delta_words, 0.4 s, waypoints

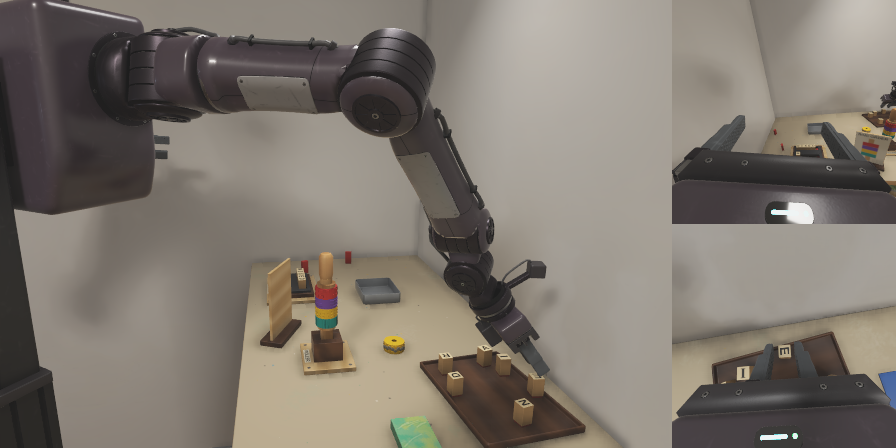R 335 406 706, 60 80 3, 5 0 -100, 29. L -439 76 1184, 95 7 29, 27 24 -93, 110. Base. Camera 475, 0 23 97, 100 0 0

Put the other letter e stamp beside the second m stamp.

R left 1 down 25 away 1 tipaway 0 L right 0 tipaway 0 B500500500
